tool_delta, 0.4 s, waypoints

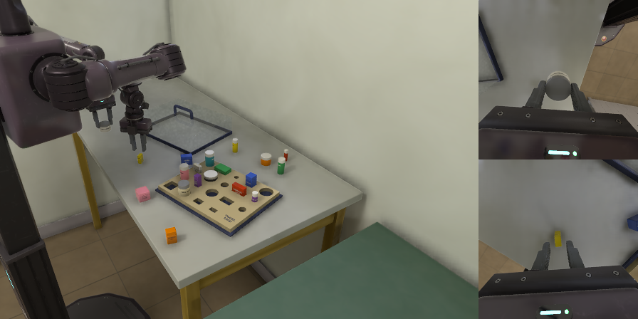R -383 704 1265, 0 100 0, 99 0 -16, 29. L -560 669 1409, 0 100 0, -76 0 -65, 45. Base. Camera 771, 1 51 86, 100 -2 0

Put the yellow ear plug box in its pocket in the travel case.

R501500507500501500500 L500500500500500500498 B500500500
